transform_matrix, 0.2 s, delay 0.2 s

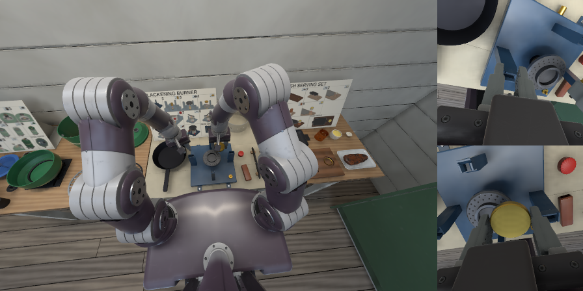R 388 -47 168, 0 -1 -100, 1 -100 1, 55. L 386 118 171, 3 -21 -98, 21 -95 21, 19. Base. Camera 10 -6 805, 51 -5 -86, -10 -100 0
right matrix: 1.000 0.008 0.001 0.388 0.008 -1.000 -0.005 -0.047 0.001 0.005 -1.000 0.168; gripper: 0.055
left matrix: 0.977 0.211 0.027 0.386 0.212 -0.955 -0.210 0.118 -0.019 0.210 -0.977 0.171; gripper: 0.019
base: 0.000 0.000 0.000

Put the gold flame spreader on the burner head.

right matrix: 1.000 0.009 -0.004 0.361 0.009 -1.000 0.002 -0.002 -0.004 -0.002 -1.000 0.150; gripper: 0.045
left matrix: 0.983 0.179 0.048 0.401 0.185 -0.935 -0.303 0.214 -0.009 0.307 -0.952 0.147
